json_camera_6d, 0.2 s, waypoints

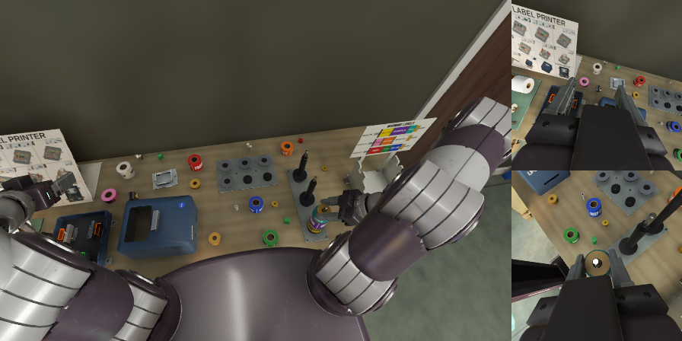R 216 125 785, -63 19 75, 36 -79 50, 43. L -498 28 604, -20 -32 93, 97 -21 14, 72. Base. Camera 903, 0 -53 -84
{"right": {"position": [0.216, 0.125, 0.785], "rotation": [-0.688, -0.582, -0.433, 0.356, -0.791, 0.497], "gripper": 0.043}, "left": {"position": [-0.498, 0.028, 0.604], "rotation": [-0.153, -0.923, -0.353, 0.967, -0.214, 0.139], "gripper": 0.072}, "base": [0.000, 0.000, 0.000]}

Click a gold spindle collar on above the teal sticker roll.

{"right": {"position": [0.216, 0.127, 0.789], "rotation": [-0.699, -0.577, -0.422, 0.353, -0.792, 0.499], "gripper": 0.030}, "left": {"position": [-0.497, 0.027, 0.604], "rotation": [-0.152, -0.924, -0.352, 0.967, -0.213, 0.141], "gripper": 0.072}, "base": [0.000, 0.000, 0.000]}
